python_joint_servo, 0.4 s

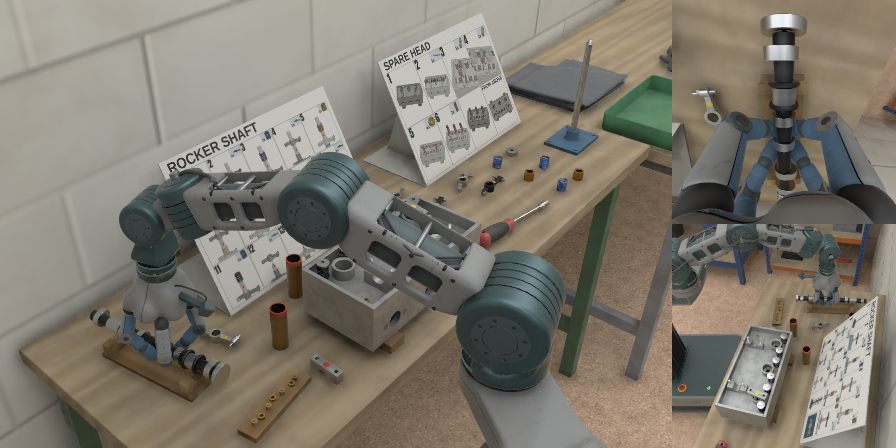R joints 50 -53 61 55 -6 61 -32, 700 -74 52, 5 5 -100, 76 65 7, 20, tips 0 -19 155, 19 0 155, 0 20 156, -19 0 156. Torso joints 595. Base. Camera 34 570 908, 39 -72 -57, -89 -46 -1
arm.servo_j([0.867, -0.926, 1.057, 0.958, -0.105, 1.071, -0.558])
arm.gripper.move(0.020)
arm.move_thumb(0.000, -0.019, 0.155)
arm.move_index(0.019, 0.000, 0.155)
arm.move_middle(0.000, 0.020, 0.156)
arm.move_ring(-0.019, 0.000, 0.156)
torso.move(0.595)
base.move(0.000, 0.000, 0.000)

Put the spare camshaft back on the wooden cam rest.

arm.servo_j([0.895, -0.970, 1.067, 0.994, -0.075, 1.003, -0.572])
arm.gripper.move(0.006)
arm.move_thumb(0.000, -0.002, 0.146)
arm.move_index(-0.009, 0.000, 0.138)
arm.move_middle(0.000, -0.010, 0.136)
arm.move_ring(0.011, 0.000, 0.136)
